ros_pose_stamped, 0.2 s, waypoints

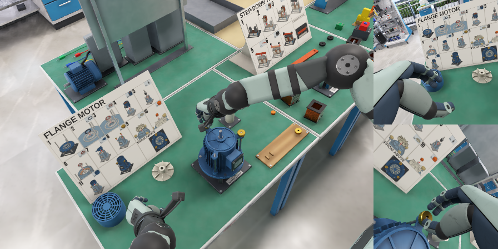R 633 -80 194, 1 -1 -100, 99 -16 1, 17, tips 13 27 103, 21 56 105, 5 57 105, -9 34 51. L 502 226 229, 22 -46 -86, -90 -43 0, 38, tips 13 -14 104, 20 -65 106, 5 -65 106, -8 -34 56. Base. Camera 179 297 902, 53 -35 -77, -64 -76 -10
right_pose: {position: {x: 0.6329, y: -0.0799, z: 0.1941}, orientation: {x: 0.760, y: 0.650, z: 0.002, w: 0.006}}
right_gripper: {position: 0.0166}
right_thumb: {thumb_x: 0.0131, thumb_y: 0.0272, thumb_z: 0.1032}
right_index: {index_x: 0.0205, index_y: 0.0560, index_z: 0.1050}
right_middle: {middle_x: 0.0052, middle_y: 0.0569, middle_z: 0.1049}
right_ring: {ring_x: -0.0086, ring_y: 0.0335, ring_z: 0.0510}
left_pose: {position: {x: 0.5019, y: 0.2257, z: 0.2291}, orientation: {x: 0.816, y: -0.514, z: 0.224, w: 0.140}}
left_gripper: {position: 0.0383}
left_thumb: {thumb_x: 0.0128, thumb_y: -0.0138, thumb_z: 0.1045}
left_index: {index_x: 0.0200, index_y: -0.0650, index_z: 0.1056}
left_middle: {middle_x: 0.0048, middle_y: -0.0646, middle_z: 0.1057}
left_ring: {ring_x: -0.0085, ring_y: -0.0336, ring_z: 0.0555}
base: {forward: 0.0000, left: 0.0000, turn_left: 0.000}

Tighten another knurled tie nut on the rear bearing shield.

right_pose: {position: {x: 0.6319, y: -0.0814, z: 0.1893}, orientation: {x: 0.573, y: 0.819, z: 0.003, w: 0.001}}
right_gripper: {position: 0.0268}
right_thumb: {thumb_x: 0.0111, thumb_y: 0.0182, thumb_z: 0.1042}
right_index: {index_x: 0.0205, index_y: 0.0584, index_z: 0.1050}
right_middle: {middle_x: 0.0052, middle_y: 0.0582, middle_z: 0.1046}
left_pose: {position: {x: 0.5026, y: 0.2252, z: 0.2287}, orientation: {x: 0.816, y: -0.514, z: 0.224, w: 0.140}}
left_gripper: {position: 0.0382}
left_thumb: {thumb_x: 0.0129, thumb_y: -0.0140, thumb_z: 0.1045}
left_middle: {middle_x: 0.0048, middle_y: -0.0646, middle_z: 0.1056}
left_ring: {ring_x: -0.0085, ring_y: -0.0336, ring_z: 0.0556}
